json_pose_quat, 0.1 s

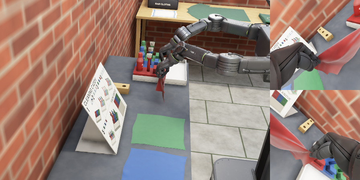R 649 -99 189, 0 0 -100, 100 0 0, 0, tips 12 29 106, 20 39 105, 6 42 106, -9 36 47, -18 35 43. L 649 100 186, 0 0 -100, -100 0 0, 0, tips 11 -38 100, 19 -34 102, 5 -47 104, -8 -36 47, -18 -35 43. Base. Camera 633 1674 996, 9 -86 -50, -99 -13 4
{"right": {"position": [0.649, -0.099, 0.189], "rotation": [0.001, -0.707, -0.707, -0.001], "gripper": 0.000, "thumb": [0.012, 0.029, 0.106], "index": [0.020, 0.039, 0.105], "middle": [0.006, 0.042, 0.106], "ring": [-0.009, 0.036, 0.047], "little": [-0.018, 0.035, 0.043]}, "left": {"position": [0.649, 0.100, 0.186], "rotation": [0.000, 0.707, -0.707, -0.001], "gripper": 0.000, "thumb": [0.011, -0.038, 0.100], "index": [0.019, -0.034, 0.102], "middle": [0.005, -0.047, 0.104], "ring": [-0.008, -0.036, 0.047], "little": [-0.018, -0.035, 0.043]}, "base": [0.000, 0.000, 0.000]}

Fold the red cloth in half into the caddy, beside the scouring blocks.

{"right": {"position": [0.649, -0.101, 0.188], "thumb": [0.017, 0.063, 0.089], "index": [0.014, 0.025, 0.098], "middle": [0.003, 0.026, 0.096], "little": [-0.018, 0.034, 0.044]}, "left": {"position": [0.649, 0.099, 0.186], "rotation": [-0.001, 0.707, -0.707, -0.002], "thumb": [0.015, -0.053, 0.092], "index": [0.014, -0.026, 0.097], "middle": [0.004, -0.039, 0.099], "ring": [-0.009, -0.036, 0.047]}, "base": [0.000, -0.044, 0.000]}
